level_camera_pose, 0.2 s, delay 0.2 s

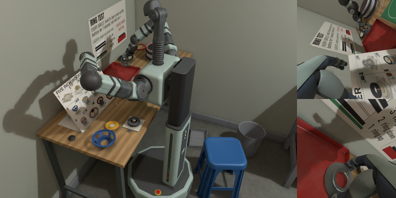R -178 981 1745, 0 100 -1, -60 0 80, 67, tips 13 0 105, 20 80 106, 6 79 105, -8 36 47. L -361 781 1326, -31 91 27, -14 24 -96, 81, tips 13 11 103, 20 -88 104, 6 -90 105, -8 -34 55. Base. Camera 1089, 0 61 79, 100 -1 0
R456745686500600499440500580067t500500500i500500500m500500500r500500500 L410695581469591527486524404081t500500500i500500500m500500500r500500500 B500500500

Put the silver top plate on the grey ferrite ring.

R455745686500600500440500580052t501521500i499490501m500488499r500499501 L409695581469591527486524404081m500499500 B464588490
